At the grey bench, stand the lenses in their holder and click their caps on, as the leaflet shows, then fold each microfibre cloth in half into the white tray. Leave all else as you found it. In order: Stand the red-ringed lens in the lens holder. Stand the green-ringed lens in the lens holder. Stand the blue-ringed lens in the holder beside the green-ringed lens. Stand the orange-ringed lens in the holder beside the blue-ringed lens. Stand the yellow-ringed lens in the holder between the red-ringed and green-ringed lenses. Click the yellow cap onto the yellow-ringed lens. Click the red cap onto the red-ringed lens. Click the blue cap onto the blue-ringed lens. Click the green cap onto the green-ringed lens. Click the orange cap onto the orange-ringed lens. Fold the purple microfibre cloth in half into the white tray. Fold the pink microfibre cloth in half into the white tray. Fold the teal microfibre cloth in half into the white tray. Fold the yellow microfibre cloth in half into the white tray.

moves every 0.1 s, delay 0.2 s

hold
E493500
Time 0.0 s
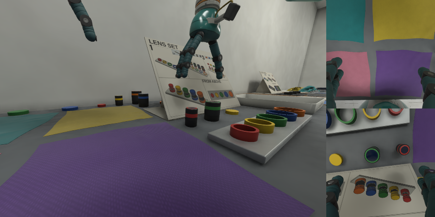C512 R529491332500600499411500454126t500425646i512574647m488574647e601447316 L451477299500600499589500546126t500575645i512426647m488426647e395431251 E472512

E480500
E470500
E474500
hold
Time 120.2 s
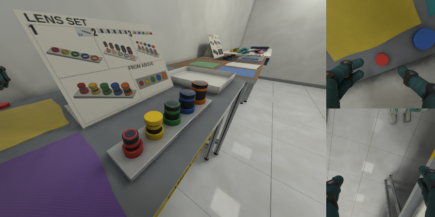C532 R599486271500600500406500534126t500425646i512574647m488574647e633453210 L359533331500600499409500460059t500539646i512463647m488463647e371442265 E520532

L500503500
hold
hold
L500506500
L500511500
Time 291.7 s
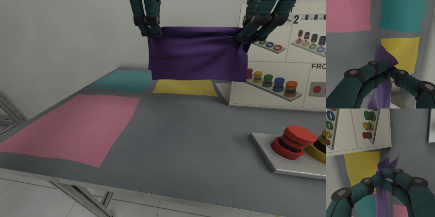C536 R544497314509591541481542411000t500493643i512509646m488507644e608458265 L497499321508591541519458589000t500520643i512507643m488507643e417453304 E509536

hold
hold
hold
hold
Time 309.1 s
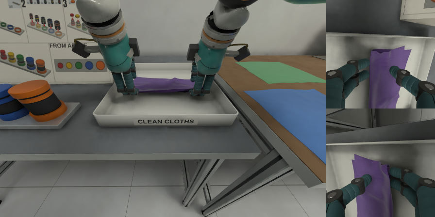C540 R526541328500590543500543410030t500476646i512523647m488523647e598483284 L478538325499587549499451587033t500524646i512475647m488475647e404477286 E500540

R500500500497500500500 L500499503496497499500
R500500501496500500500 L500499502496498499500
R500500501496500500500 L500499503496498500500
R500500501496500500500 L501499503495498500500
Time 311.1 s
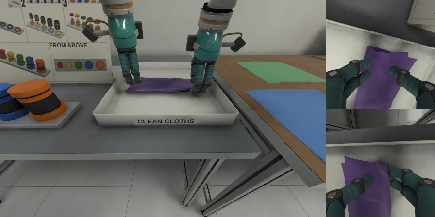C540 R526540328499598517501517402030t500476646i512523647m488523647e594481287 L478536331499598519480481596031t500524646i512476647m488476647e410475290 E500540

R500500499497500500500 L500500503496498499500
R500501498497500500500 L500499503496498499500
R500501498497500500500 L500499503496497499500
R501500498497500500500 L501500503496497499500
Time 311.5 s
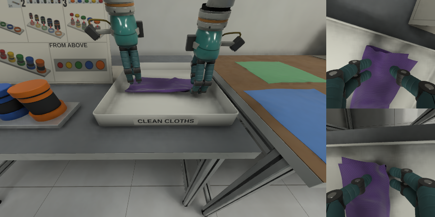C540 R526540327500599512501512401030t500476646i512523647m488523647e593481288 L478536332499599511475489596031t500524646i512476647m488476647e413475291 E500540

R501500498497500500500 L500501503496498500500
R500500498497500500500 L500501503496498500500
R500500498497500500500 L500501503496497499500
R500500497497500500500 L500501502496497499500
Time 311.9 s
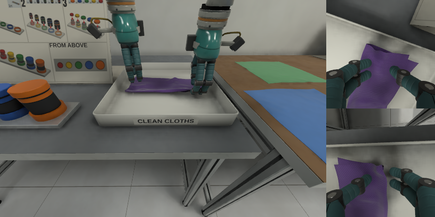C540 R526540326500600508501508400030t500476646i512523647m488523647e593481288 L478536333499600505472495596031t500524646i512476647m488476647e415475292 E500540

R500501496498500500500 L500501502496498499500
R500501495498500500500 L500501503497498499500
R500501493 L500502503498498499500
R500500492499500500500 L500503503498498499500
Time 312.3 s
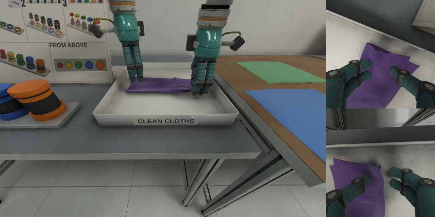C540 R526541325500600504501504400030t500476646i512523647m488523647e592481288 L478536334500600500468500595031t500524646i512476647m488476647e416475292 E500540

R500500492 L500503502498497499500
R500500492499500500500 L500503502498497500500
R500500492 L500504502498498500500
R500500492499500500500 L500504502498498499500
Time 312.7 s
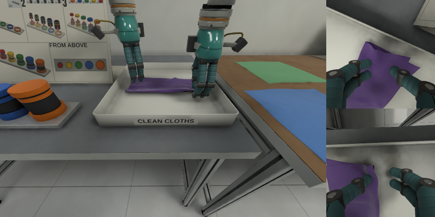C540 R526541321500600503501503400030t500476646i512523647m488523647e593481287 L478538336502600496464504593031t500524646i512476647m488476647e418476292 E500540

R500501492 L500504502498498499500
R500501492499500500500 L500504502498498499500
R500500492 L500504502498498499500
R500500493499501500500 L500504502498498499500
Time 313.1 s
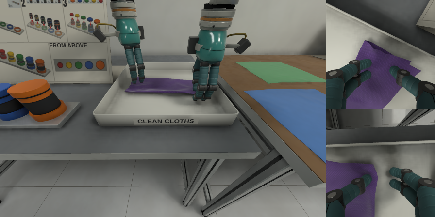C540 R526541318500600502501502400030t500476646i512523647m488523647e594482287 L478539336503600493462507592031t500524646i512476647m488476647e419477293 E500540

R500500495
L500501500500499500500
hold
hold
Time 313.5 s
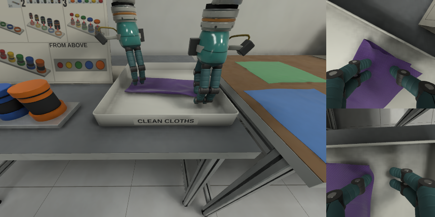C540 R526541315500600500500500400030t500476646i512523647m488523647e595482286 L478541337504599491459510591031t500524646i512476647m488476647e420478293 E500540

R500496500 L500501500
R500493500 L499503501
R500491501 L499504501
R500492501 L500504501
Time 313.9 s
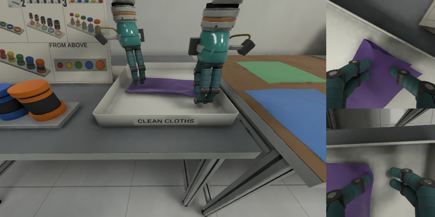C540 R526540315500600500500500400030t500476646i512523647m488523647e595482286 L478541337504599491459510591031t500524646i512476647m488476647e420478293 E500540

R500492500 L500503501
R500492499 L500502500
R500492500 L500502500
R500492500 L500502500
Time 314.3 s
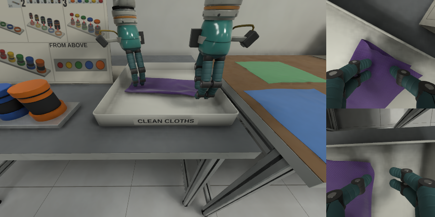C540 R526537315500600500500500400030t500476646i512523647m488523647e595480287 L478542337504599491459510591031t500524646i512476647m488476647e420479293 E500540

R500492500 L500502500
R500493500
L500501500
hold
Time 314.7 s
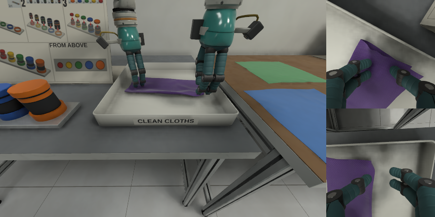C540 R526533315500600500500500400030t500476646i512523647m488523647e595478287 L478543337504599491459510591031t500524646i512476647m488476647e420479292 E500540

hold
hold
L500500502
L500500504
L501500504
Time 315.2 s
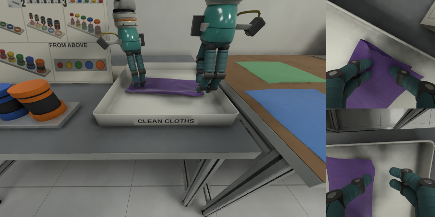C540 R526532315500600500500500400030t500476646i512523647m488523647e595478287 L478543337504599491459510591031t500524646i512476647m488476647e420479293 E500540

L501500504
L501500504
L501500503
L501500503
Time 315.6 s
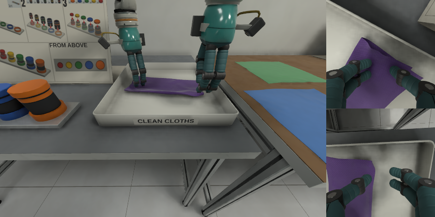C540 R526532315500600500500500400030t500476646i512523647m488523647e595478287 L478544339504599491459510591031t500524646i512476647m488476647e422479293 E500540

L501499504
hold
hold
hold
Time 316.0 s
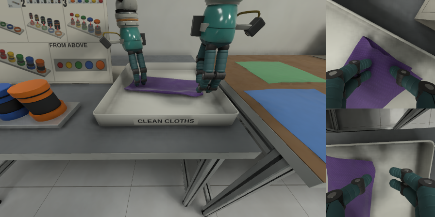C540 R526532315500600500500500400030t500476646i512523647m488523647e595478287 L479543341504599491459510591031t500524646i512476647m488476647e423479293 E500540

L500497500
L500494500
L500492500
L500493500
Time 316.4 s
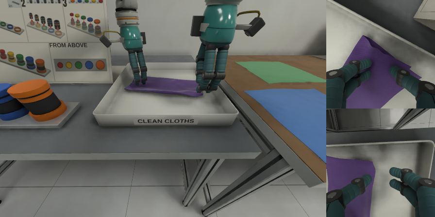C540 R526532315500600500500500400030t500476646i512523647m488523647e595478287 L479542341504600491459510591031t500524646i512476647m488476647e423478293 E500540

L500493500
L500494500
L500496500
hold
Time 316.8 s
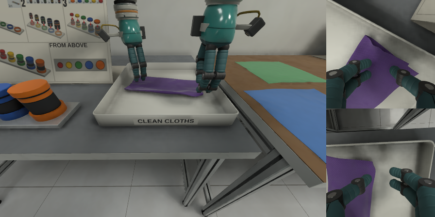C540 R526532315500600500500500400030t500476646i512523647m488523647e595478287 L479539341504600491459510591031t500524646i512476647m488476647e423477294 E500540

hold
hold
L500500500500502500500t500508500i500492500m500492500
L499500499500503500500t500515500i500485500m500486500
L499500498501503500500
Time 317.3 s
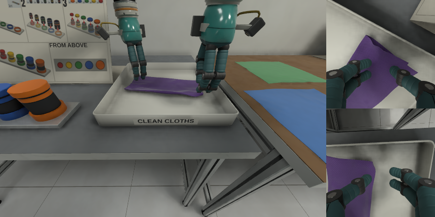C540 R526532315500600500500500400030t500476646i512523647m488523647e595478287 L479539341504599491459510591031t500524646i512476647m488476647e423476294 E500540

L499500499501503500500
L500500499501503500500
L500500499501503501500i500499500
L499501499500503501500
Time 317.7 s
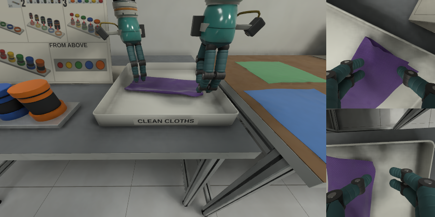C540 R526532315500600500500500400030t500476646i512523647m488523647e595478287 L478538340504600492463509593058t500538646i512463647m488464647e422476294 E500540

L499500499500504500500
L500500499501504500500
L500500499501503500500
L500500499501503500500
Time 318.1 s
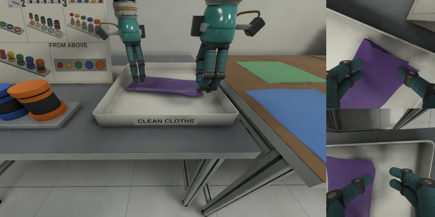C540 R526532315500600500500500400030t500476646i512523647m488523647e595478287 L478539340503600492468508594060t500539646i512462647m488463647e422476294 E500540

L499500499501503500500
L499500499501503500500
L499500499501503500500
L500500499500503500500
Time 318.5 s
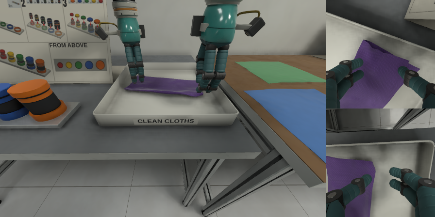C540 R526532315500600500500500400030t500476646i512523647m488523647e595478287 L478539339502600494473507596060t500539646i512462647m488463647e421476293 E500540

L500500499500503501500
L500500499501503501500
L500500498501504500500
L499500499501504500500
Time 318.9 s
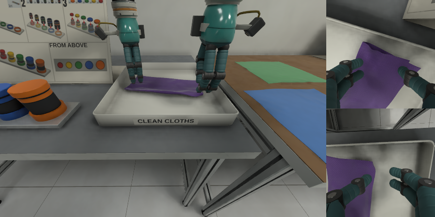C540 R526532315500600500500500400030t500476646i512523647m488523647e595478287 L478539339501600495478506597060t500539646i512462647m488463647e420476293 E500540

L499500499501503500500
L499500499501503500500
L499500499501503500500
L500500499500503500500
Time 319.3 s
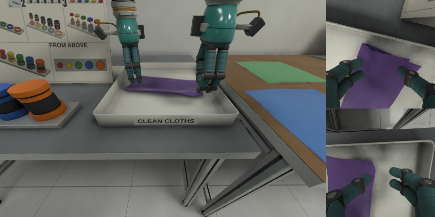C540 R526532315500600500500500400030t500476646i512523647m488523647e595478287 L478539339501600496482504598060t500539646i512462647m488463647e419476293 E500540

L500500499500503500500
L500500499501503501500
L499500499501503501500
L499500498501504500500
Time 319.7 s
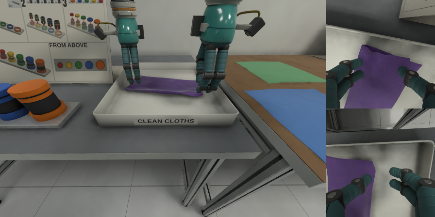C540 R526532315500600500500500400030t500476646i512523647m488523647e595478287 L477539338501600497487503599060t500539646i512462647m488463647e419476293 E500540

L499500499501503500500
hold
L500500500500501500500
hold
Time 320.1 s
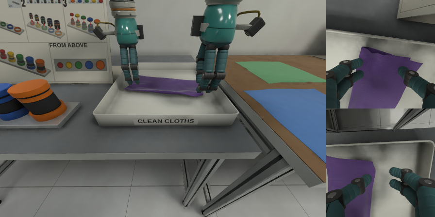C540 R526532315500600500500500400030t500476646i512523647m488523647e595478287 L477539338500600498492502600060t500539646i512462647m488463647e418475293 E500540

hold
L500503500
L500506500
L500507500
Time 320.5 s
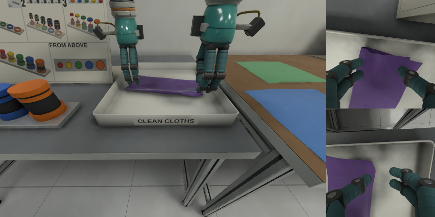C540 R526532315500600500500500400030t500476646i512523647m488523647e595478287 L477539338500600498493502600060t500539646i512462647m488463647e418475293 E500540

L500506500
L500506500
L501505500
L501504500
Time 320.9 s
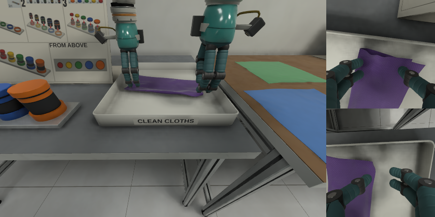C540 R526532315500600500500500400030t500476646i512523647m488523647e595478287 L477542338500600498493502600060t500539646i512462647m488463647e418477292 E500540

L500503500
L499503500
hold
L500501500
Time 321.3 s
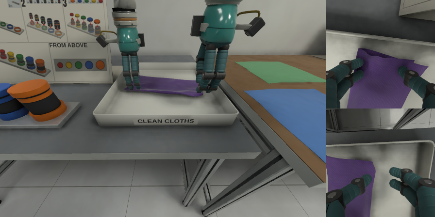C540 R526532315500600500500500400030t500476646i512523647m488523647e595478287 L477543337500600498493502600060t500539646i512462647m488463647e418478292 E500540

hold
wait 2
L500500501t500508500i500492500m500491500
L500500502t500510500i500490500m500489500
L500500502
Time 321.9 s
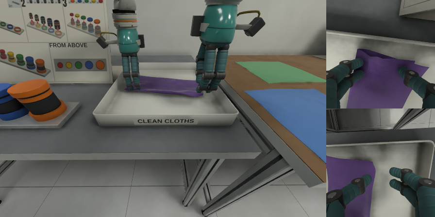C540 R526532315500600500500500400030t500476646i512523647m488523647e595478287 L477544338500600498493502600060t500539646i512462647m488463647e418478292 E500540

L500500502
L500500503
hold
L500500502
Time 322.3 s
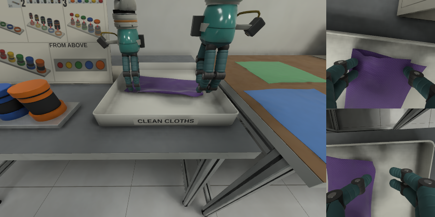C540 R526532315500600500500500400030t500476646i512523647m488523647e595478287 L477544339500600498493502600079t500548646i512453647m488452647e419478292 E500540

L500500502
L500500502
L500500502
hold
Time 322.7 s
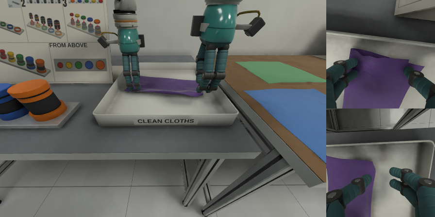C540 R526532315500600500500500400030t500476646i512523647m488523647e595478287 L477544339500600498493502600079t500549646i512452647m488452647e420478293 E500540

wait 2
L500500499t500491500i500508500m500508500
L500500498t500488500i500511500m500511500
L500500497i500511500m500511500
L500500497499500500500t500494499i500505499m500505499
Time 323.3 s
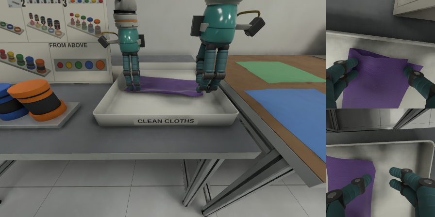C540 R526532315500600500500500400030t500476646i512523647m488523647e595478287 L477544340500600498493502600072t500545646i512456647m488455647e420478293 E500540

L500500497t500498500i500503500m500503500
L500499497t500493499i500506499m500506499
L500499497t500500501i500501500m500501500
L500500498t500501500
